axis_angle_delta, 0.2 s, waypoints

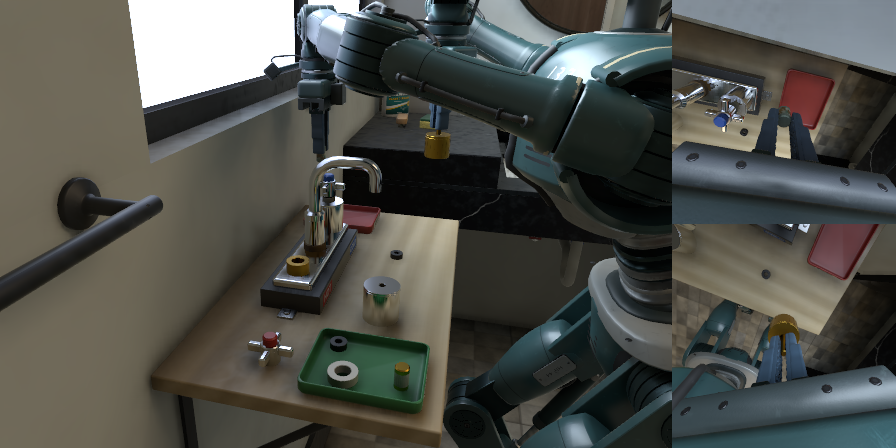R 274 -102 229, -1 0 -100, 59 -81 -1, 7. L 485 -111 170, -2 0 -100, 1 -100 0, 16. Base. Camera 229 762 392, 23 -89 -38, -97 -26 1

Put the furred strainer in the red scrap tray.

right position: 0.0 0.0 0.0; gripper: 0.0
left position: 0.6 -2.5 -4.8; rotation: -0.48 -0.88 -0.06 0.4; gripper: 1.1
base: 0.0 0.0 0.0
